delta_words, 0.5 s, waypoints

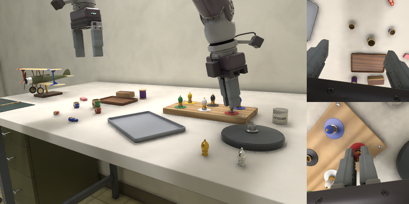R 195 138 598, 21 98 7, 32 0 -95, 12. L -197 0 738, 0 100 0, -71 0 71, 94. Camera 188, -1 21 98, 100 4 0

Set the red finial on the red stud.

R up 1 ccw 7 tipleft 1 open 15 L left 1 up 1 near 1 tipaway 0
